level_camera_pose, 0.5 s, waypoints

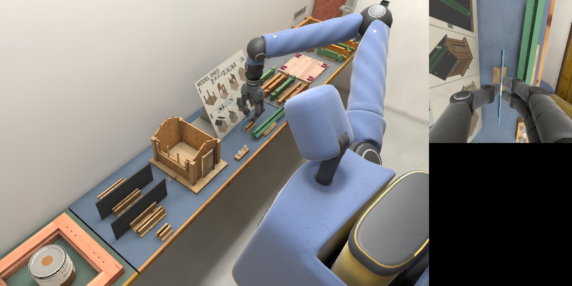R 189 994 1184, 4 100 -3, 78 -5 -63, 0, tips 0 -9 176, 15 9 178, -15 9 178. Base. Camera 1066, 1 70 71, 100 -2 0
R547749546504600497578495437000t500500500i500500500m500500500 B500500500

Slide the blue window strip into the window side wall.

R547739546t500525485i500479489m500480490
